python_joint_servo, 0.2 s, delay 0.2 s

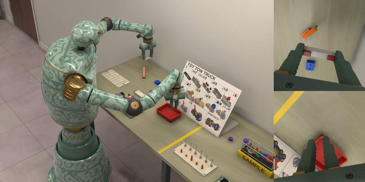R joints 79 8 -53 64 108 -139 -5, 602 -95 151, 0 -1 -100, -98 -18 0, 14. L joints 93 78 -85 96 122 -107 -3, 455 482 150, 0 0 -100, 82 57 0, 55. Torso joints 280. Base. Camera 430 -1685 1410, -2 81 -58, 100 2 0
right.servo_j([1.381, 0.148, -0.919, 1.114, 1.883, -2.434, -0.079])
right.gripper.move(0.014)
left.servo_j([1.623, 1.368, -1.492, 1.681, 2.135, -1.867, -0.059])
left.gripper.move(0.055)
torso.move(0.280)
base.move(0.000, 0.000, 0.000)

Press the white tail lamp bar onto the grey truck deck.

right.servo_j([1.382, 0.153, -0.927, 1.134, 1.898, -2.442, -0.056])
left.servo_j([1.622, 1.380, -1.491, 1.691, 2.135, -1.863, -0.064])
left.gripper.move(0.045)
base.move(-0.011, 0.002, 0.035)
